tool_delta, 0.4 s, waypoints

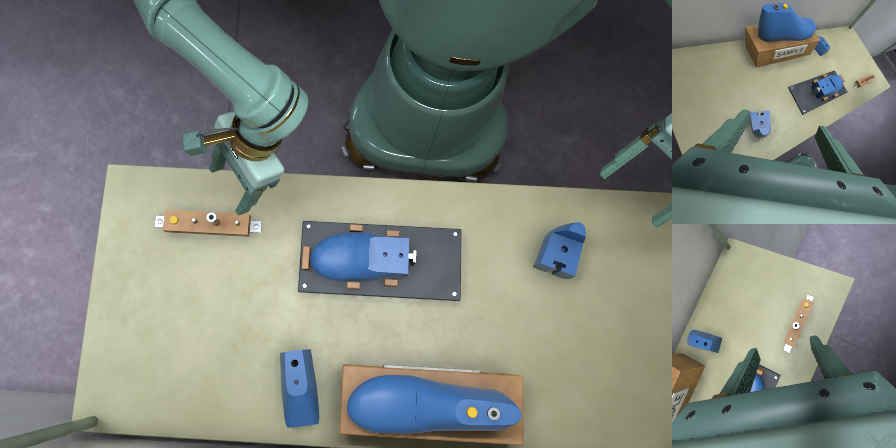R -171 880 246, -39 88 -27, -54 1 84, 70. L 421 836 221, -53 74 -41, -74 -16 66, 92. Base. Camera 1114, -1 98 21, 100 1 0

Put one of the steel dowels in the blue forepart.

R499500502500500500500 L506496529538472475500 B500500500
